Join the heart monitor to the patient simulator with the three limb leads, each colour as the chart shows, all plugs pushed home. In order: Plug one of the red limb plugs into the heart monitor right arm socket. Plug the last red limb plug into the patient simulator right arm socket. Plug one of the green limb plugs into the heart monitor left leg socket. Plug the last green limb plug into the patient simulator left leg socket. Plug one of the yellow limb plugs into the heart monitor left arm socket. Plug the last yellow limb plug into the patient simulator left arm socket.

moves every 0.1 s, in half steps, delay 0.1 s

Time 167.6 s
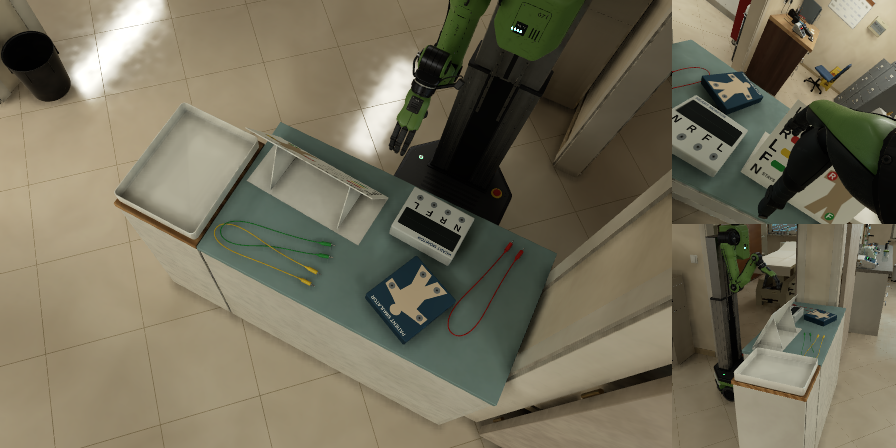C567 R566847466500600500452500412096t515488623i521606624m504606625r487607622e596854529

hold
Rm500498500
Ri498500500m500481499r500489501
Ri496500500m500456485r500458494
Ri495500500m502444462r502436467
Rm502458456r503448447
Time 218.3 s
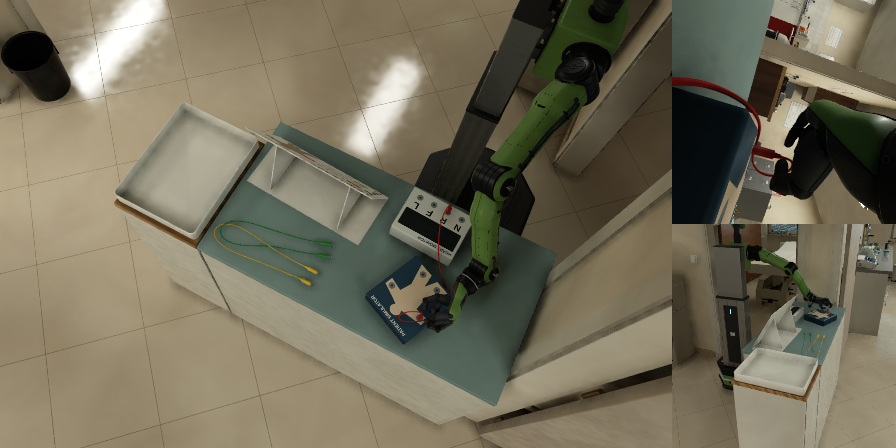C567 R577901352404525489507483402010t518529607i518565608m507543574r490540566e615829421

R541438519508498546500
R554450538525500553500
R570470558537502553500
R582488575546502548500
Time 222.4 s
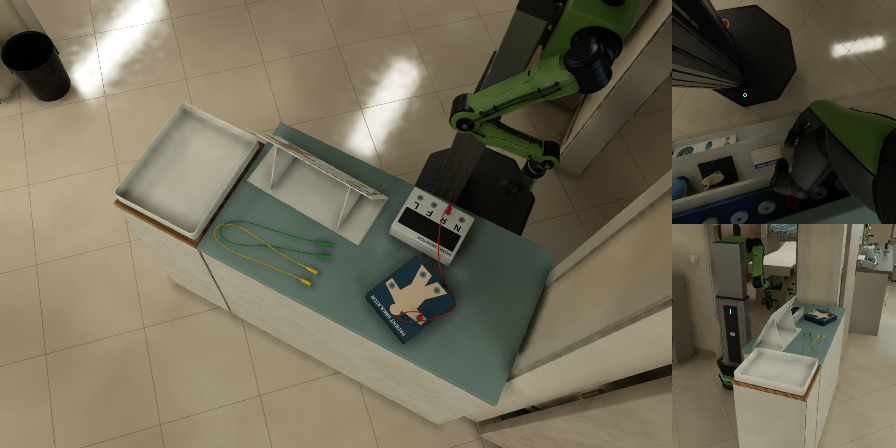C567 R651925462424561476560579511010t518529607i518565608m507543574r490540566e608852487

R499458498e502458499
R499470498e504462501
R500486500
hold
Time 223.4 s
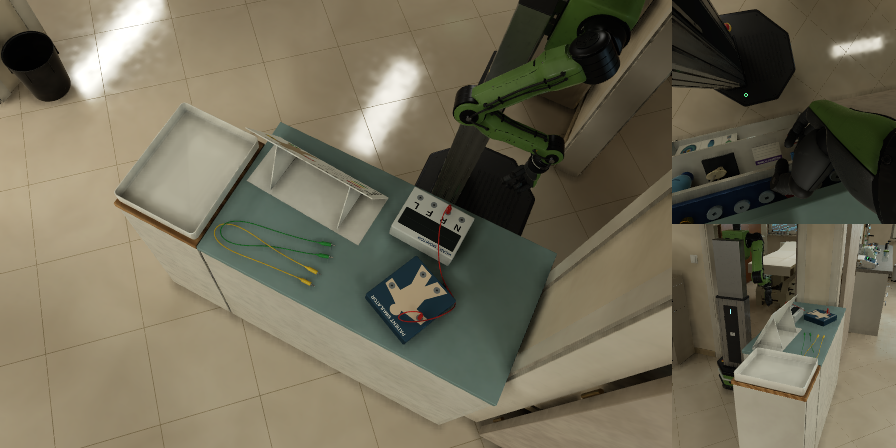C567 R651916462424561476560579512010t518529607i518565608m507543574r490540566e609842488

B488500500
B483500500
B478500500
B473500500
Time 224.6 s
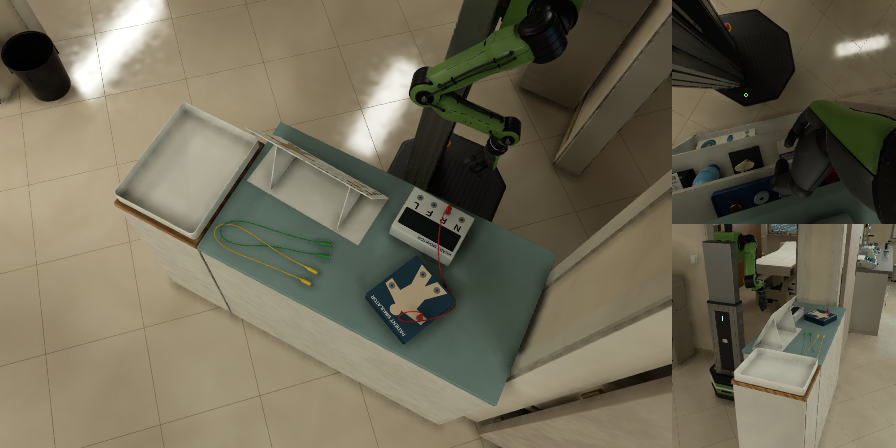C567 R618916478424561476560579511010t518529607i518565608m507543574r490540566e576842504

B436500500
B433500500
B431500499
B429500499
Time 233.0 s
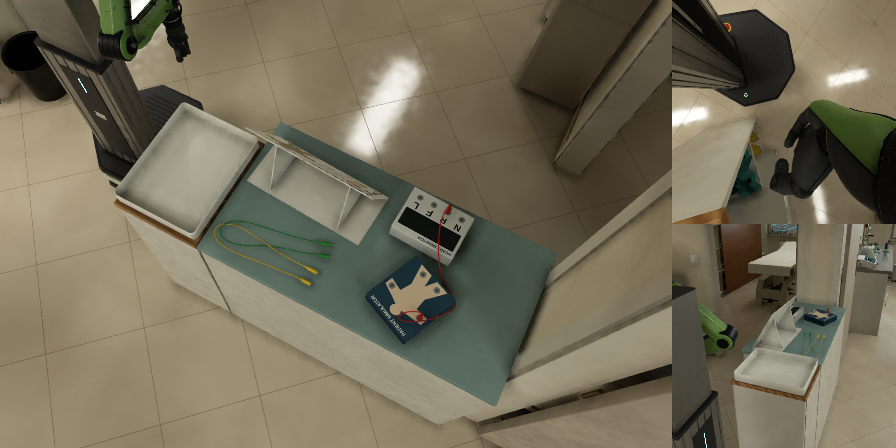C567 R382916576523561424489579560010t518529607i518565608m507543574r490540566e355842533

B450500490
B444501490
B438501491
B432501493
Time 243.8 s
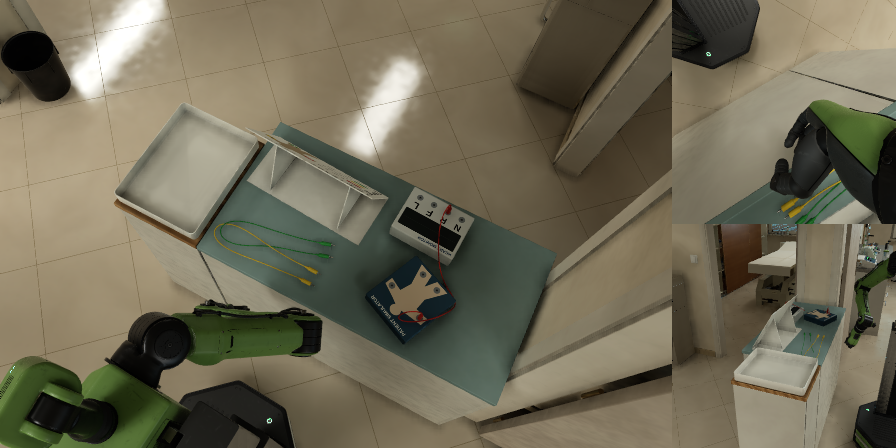C567 R462912352586549514450579534010t518529607i518565608m507543574r490540566e494832325

R564480604544530495500
R566482603546530498500
R567482603546530500500
R567482603547530502500
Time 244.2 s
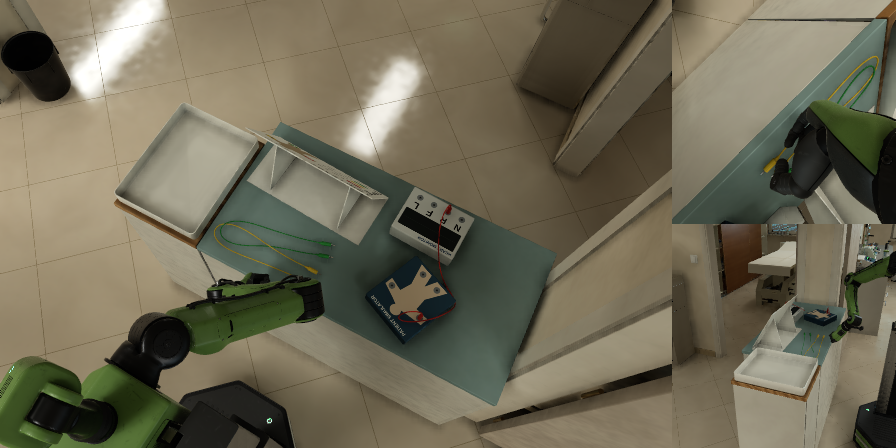C567 R475909373590542508464565566010t518529607i518565608m507543574r490540566e494823342

R567482603549532504500
R569482600550532507500
R570480596552532511500
R568480592553532515500
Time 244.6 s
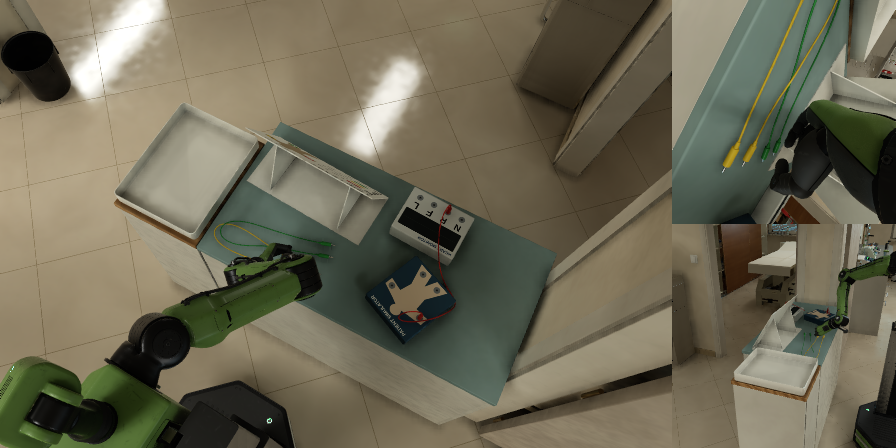C567 R489906394590543502481537591010t518529607i518565608m507543574r490540566e491816352

R563482581555532521500
R552486567551532524500
R534492542541526523500
R517498522529518518500
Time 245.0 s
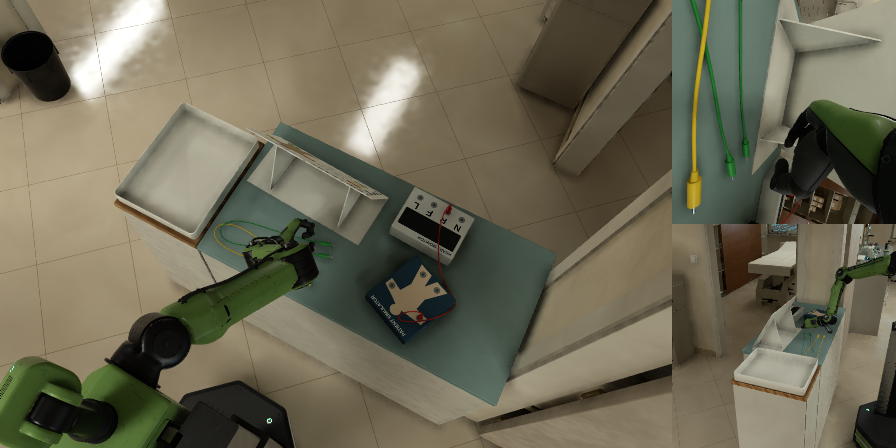C567 R501904409585552499498505600010t518529607i518565608m507543574r490540566e489814357

R506500506516510512500
hold
hold
hold
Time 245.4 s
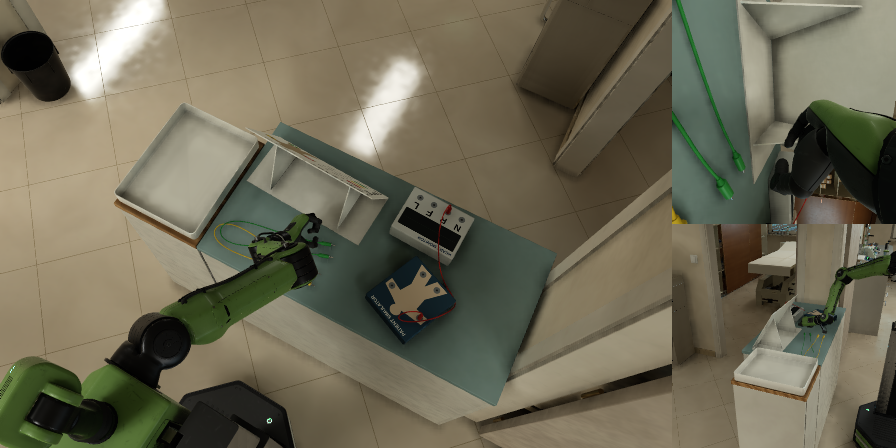C567 R504904413579562500511487599010t518529607i518565608m507543574r490540566e489814357

R511524501494504500500
R524548503485508500500
R530562501483510499500
R526560502484508501500
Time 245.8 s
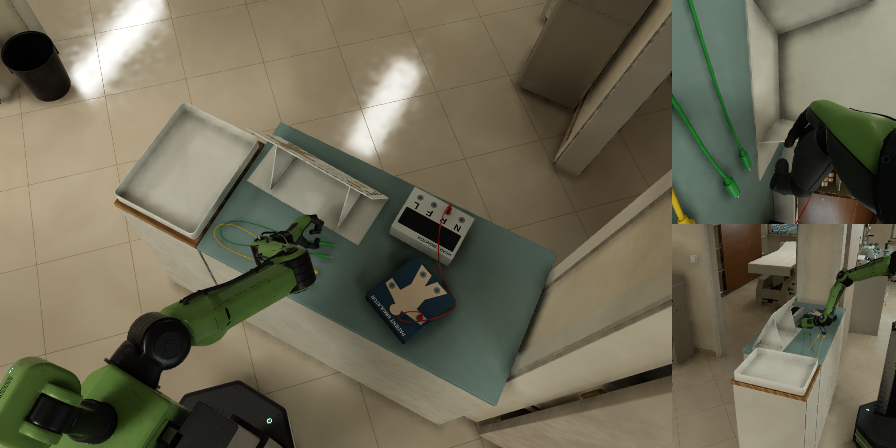C567 R506909413579562495513491599010t518529607i518565608m507543574r490540566e488819355

R515554500490506507500
R506542500498502513500
R503526503502500512500
R502514508502500508500
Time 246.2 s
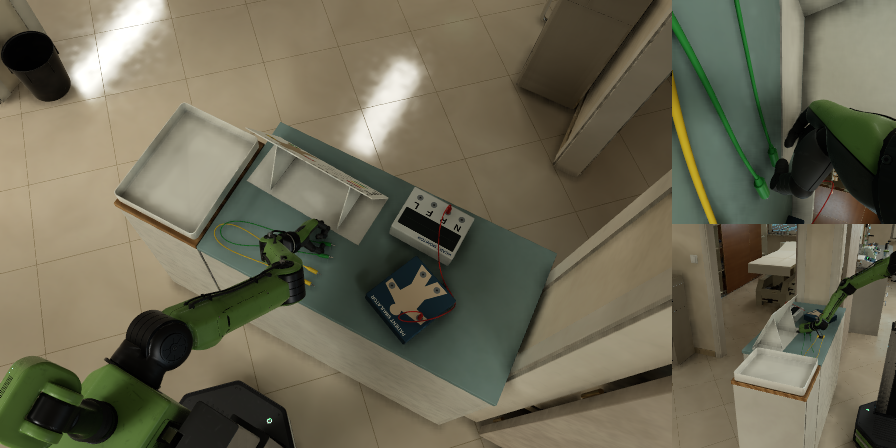C567 R510920413575564486518500598010t518529607i518565608m507543574r490540566e483830352

R501508510501500504500
R501506510501500504500
R500506508501498504500
R501504502
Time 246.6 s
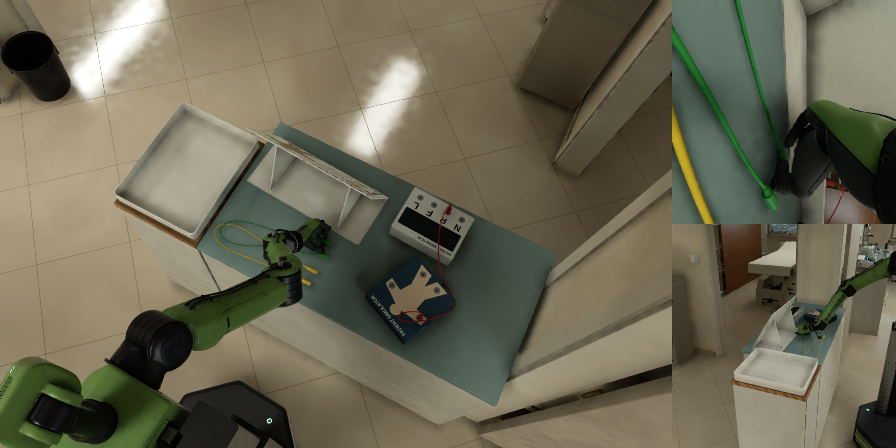C567 R510922415573567487518500598010t517529607i518565608m507543574r490540566e481832352

R500502500501500502500
hold
hold
Rt501503500i501496500
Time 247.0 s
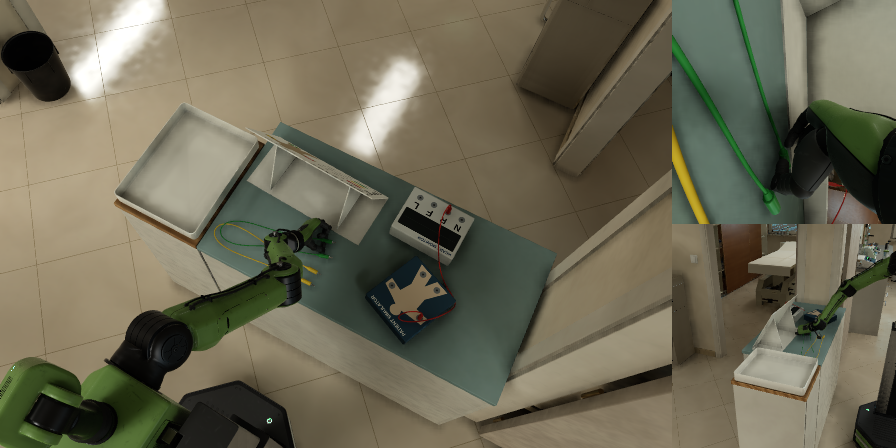C567 R510923416572569487518500598010t517529606i517565608m507543574r490540566e481832352

Ri501495500
hold
Rt500503500i500495500
Ri500495500
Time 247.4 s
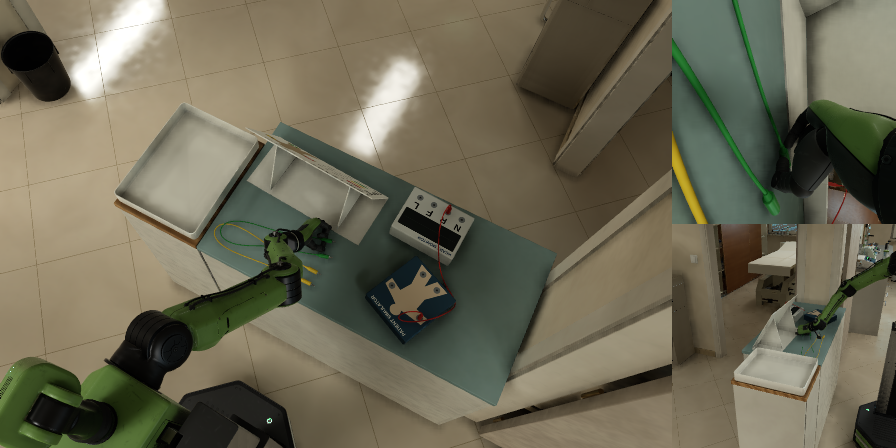C567 R510923416572569487518500598006t517532606i518562608m507543574r490540566e481832352

Ri500495500
Rt501503500i501495500
Rt500499499i500499499
Rt501502498i501497498m500500499r500500499
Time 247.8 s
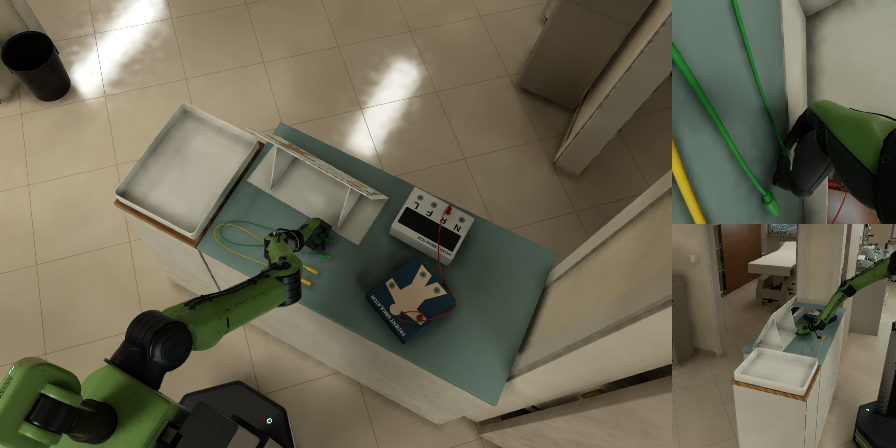C567 R510923416572569487518500598002t517534607i518559608m507543574r490540566e481832352

Rt501505497i501494496m500500497r500500497
Rt501507497i501493496
Ri501493497m500500497r500500497
R499500498i501492497m500500497r500500497
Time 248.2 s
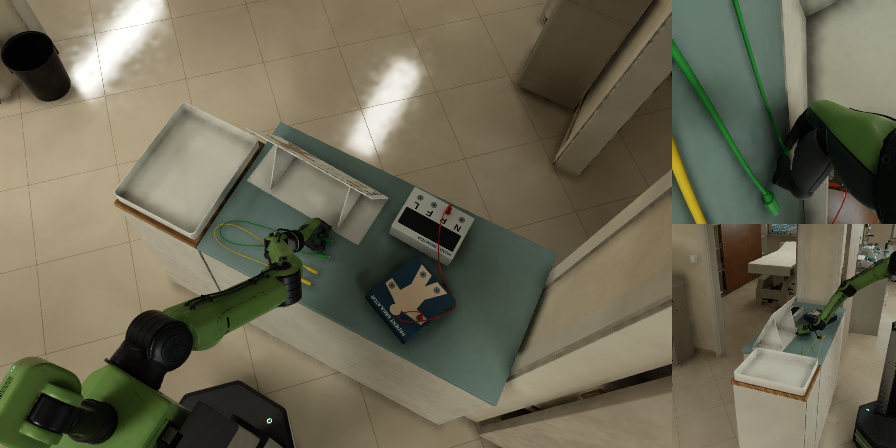C567 R510923416572569487518500598001t518534605i518558607m507543572r490540564e481832352

R499492498501498497500m500500497
R499482498503498497500m500500497r500500497
R502468499505496494500i501494497m500500497r500501497
R499458498506496494500t500503498i501496498m500500497
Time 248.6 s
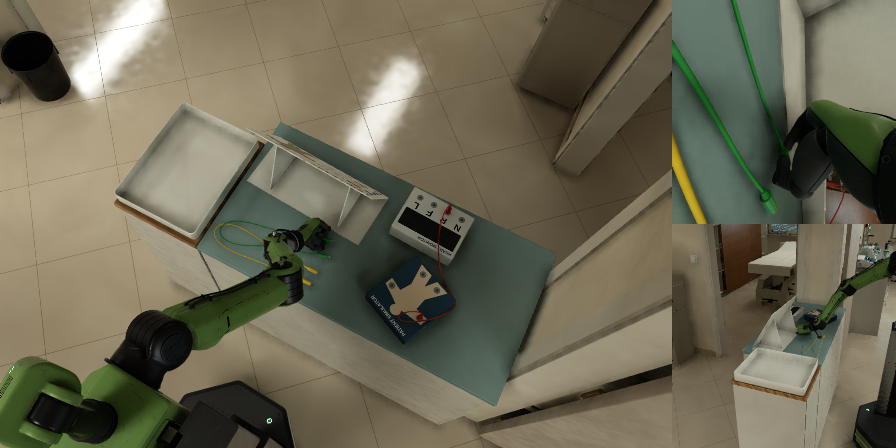C567 R510922416572568488517499599001t518534606i518557608m507543568r490540561e482830352

R496440499507494487500t500503499i501497498m500500497r500501498
R488428502507494481500m500501498r500501499
R474418510506494473500r500501499
R458416519504496467500t500504498i500496498r500501499
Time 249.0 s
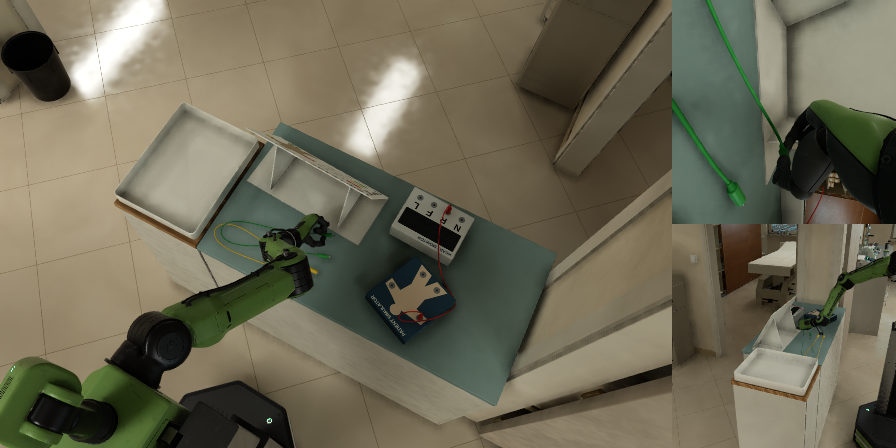C567 R510912416577564494513494599001t518534606i519557608m507543565r490541558e487820355

R441416527503496468500t500505498i500495498m500501499r500501499
R431420528502494474500i501494497
R424426526502492479500t501506497r500501499
R419430523502492485500t501507497i501493496
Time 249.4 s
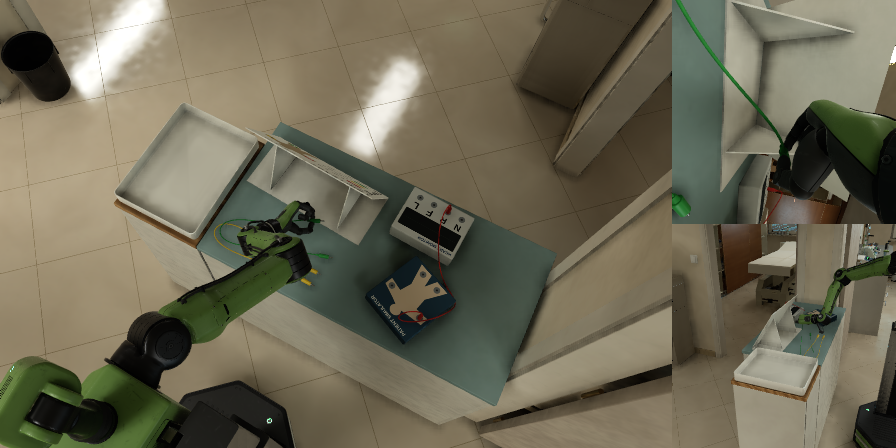C567 R499893421589545500506488599002t517534606i518557608m507545563r490543557e485814362

R410442522501492491500
R405454517497490499500t501508496i502492496
R397468513495488506500
R394478508493486513500t500506497i501494497m500500499
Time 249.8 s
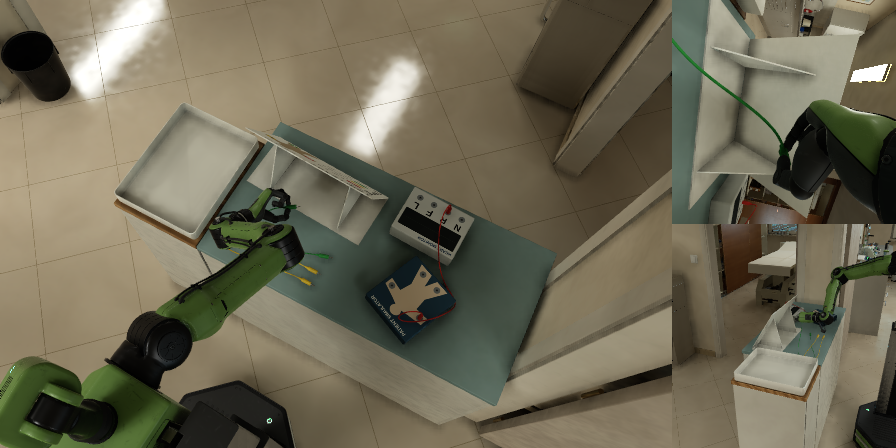C567 R481881425592539506499487599002t517534606i518557608m507545563r490543556e480812368

R392488504491486518500t500505498i500495497
R393494500489484520500t500504499i500496498m500500501
R394498497490482522500r500499501
R394500495491482524500
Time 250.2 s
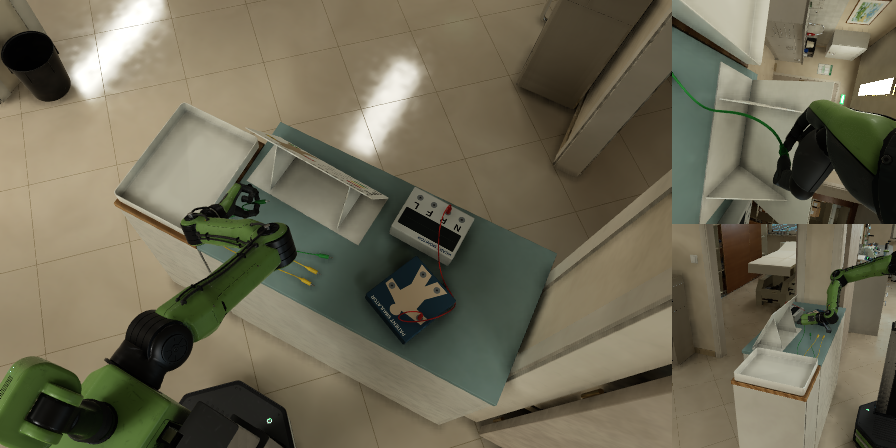C567 R459878427586550512490493599002t517534606i518557608m507545563r490543556e476815369

R393502493489482524500t501504498m500499501
R397504492489482524500r500500501
R416506493492484521500
R437506494495488516500
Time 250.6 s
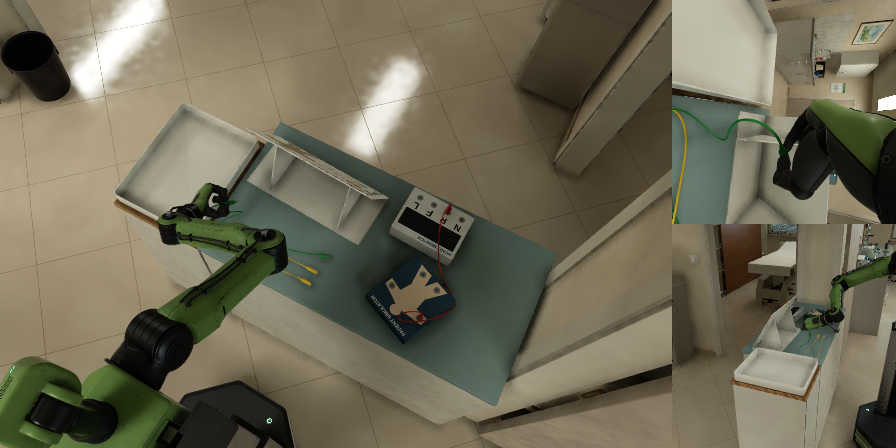C567 R437879426575564518478498598002t517534606i518557608m507544564r490542557e472823368

R467504496497494509500
Rm500500501
hold
R500500500
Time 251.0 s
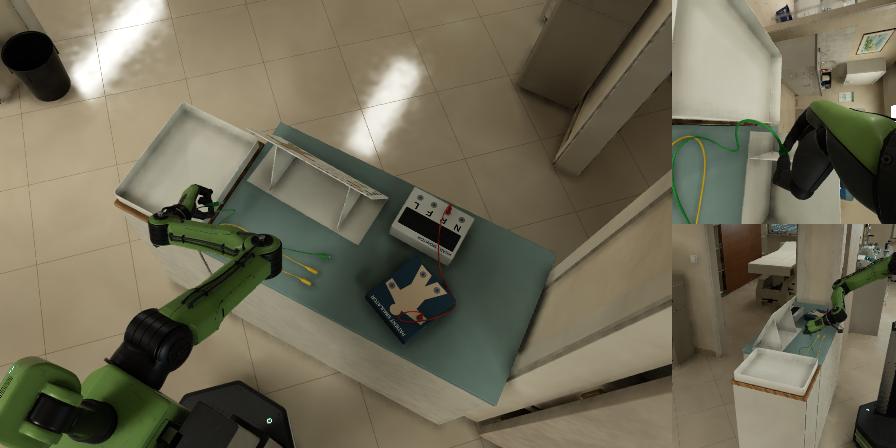C567 R428880425568570520473498596001t517534606i518557608m507544565r490543558e470827367

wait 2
B500500499
B500500493
B500500484
B500500473
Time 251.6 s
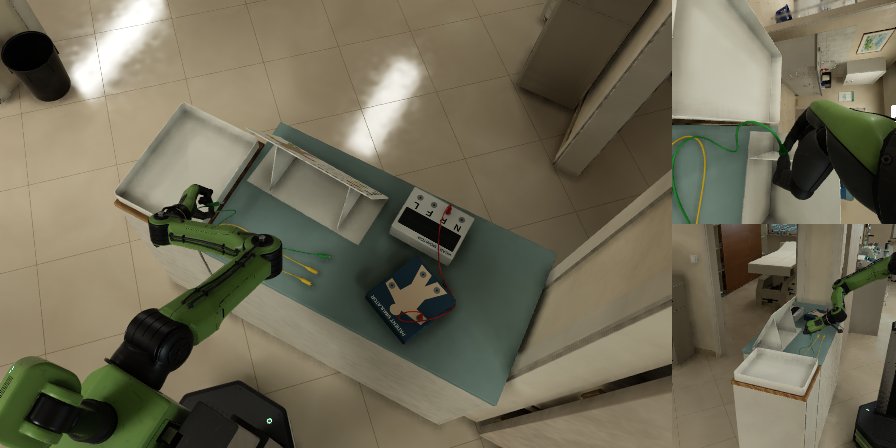C567 R429880425568570520474498597001t517534606i518557608m507544565r490543558e470827367

R502500499 B500500463
R504500499 B500500454
B500500446
B500500439
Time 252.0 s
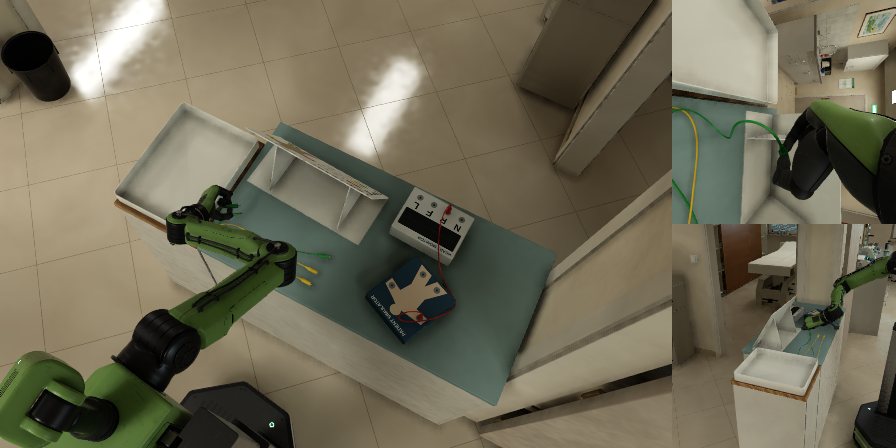C567 R442880424570570514482498598001t517534606i518557608m507544565r490543558e480827362

B500500432
B500500426
R502500499 B500500421
B500500418
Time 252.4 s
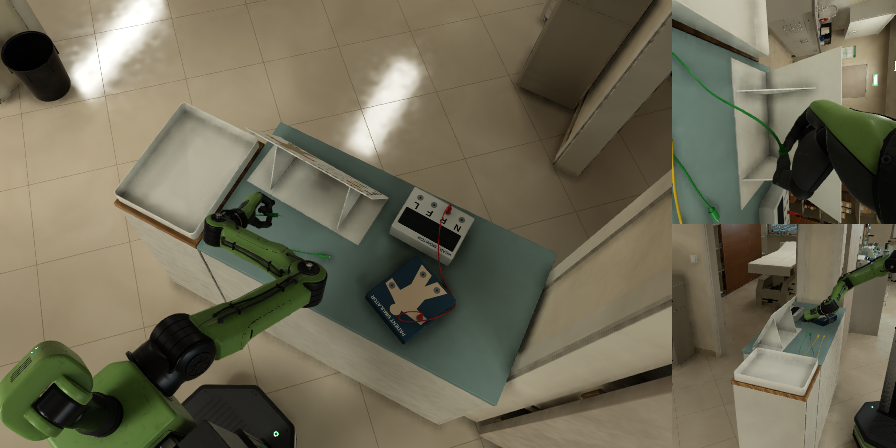C567 R475880416571570500502498600001t518534606i518557608m507544565r490543558e498827349

B500500415
R499498498 B500500414
B500500414
B500500415
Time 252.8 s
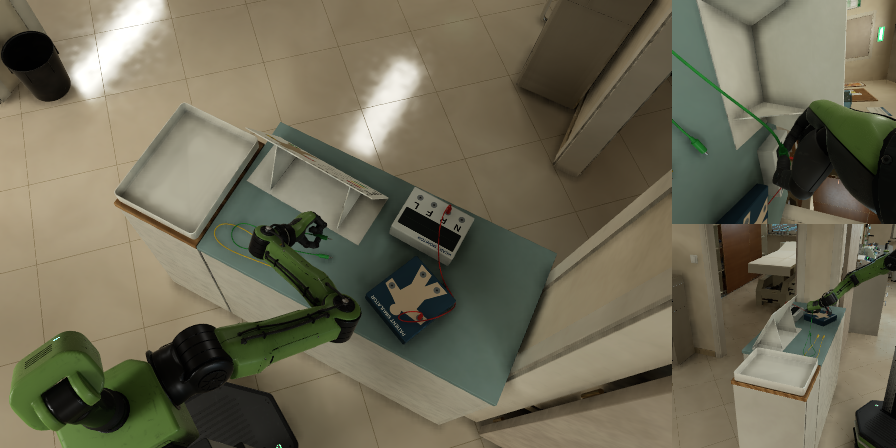C567 R510880398569570483526498597001t518534606i518557608m507544565r490543558e516827328

B500500417
B500500421
B500500425
B500500431
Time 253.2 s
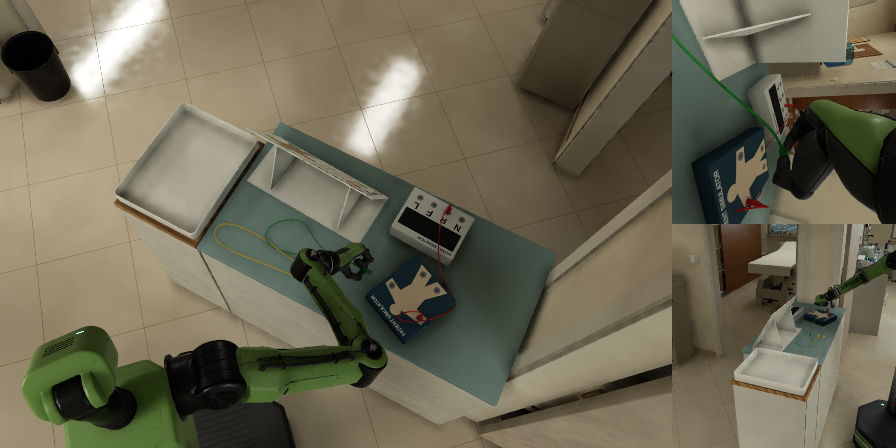C567 R539880373563570467548498588001t518534606i518557608m507544565r490543558e529827303

B500500437
B500500446
B500500454
R499498503 B500500463
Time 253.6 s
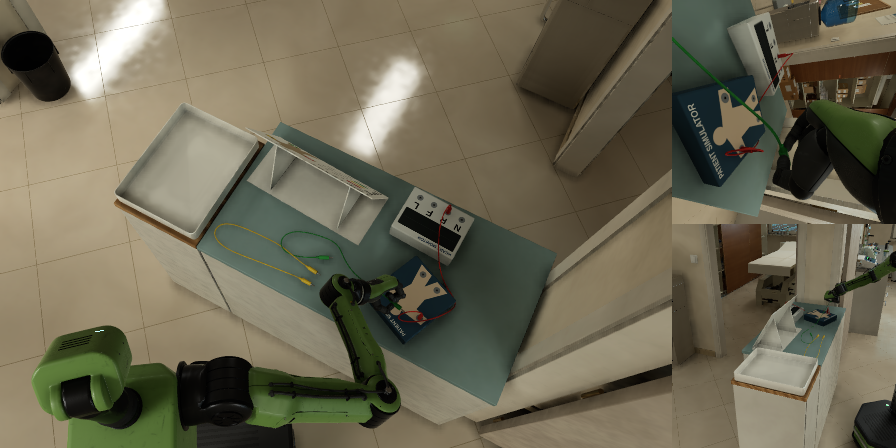C567 R557880350556570456563498578001t518534606i518557608m507544565r490543558e534826283

B500500472
B500500482
B500500492
R499498503
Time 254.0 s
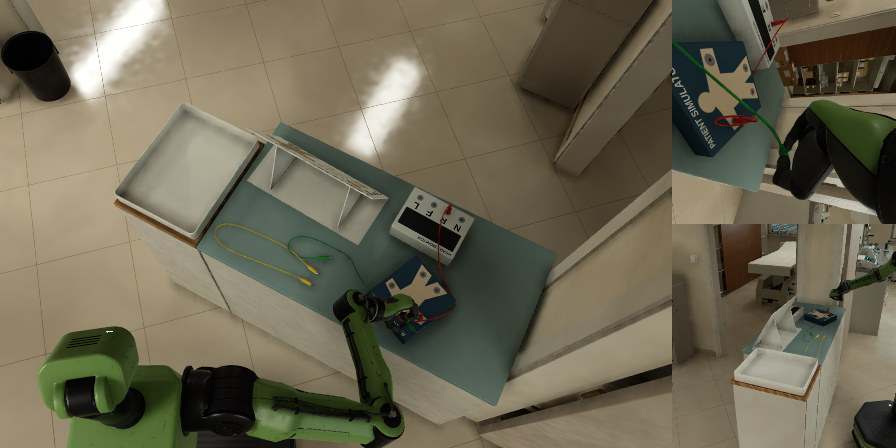C567 R564880338552570451570498572001t518534606i518557608m507544565r490543558e535827273

hold
R498500501
hold
hold
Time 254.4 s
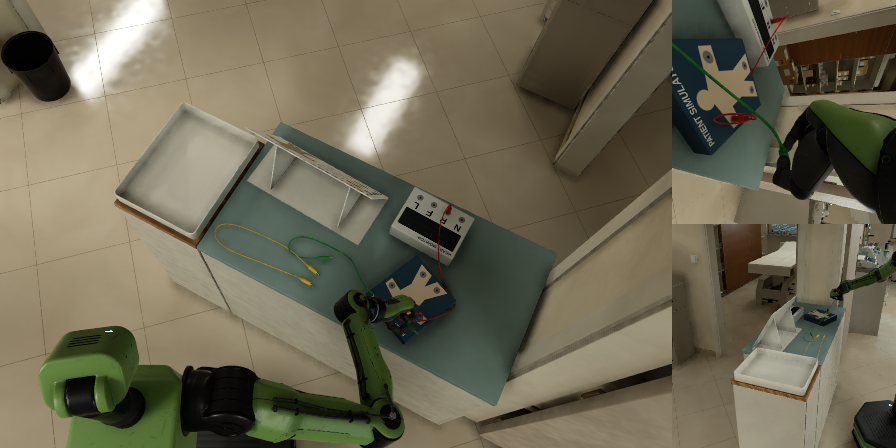C567 R564880338552570451570498572001t518534606i518557608m507544565r490543558e535827273

hold
hold
hold
hold
R509494522515504502500
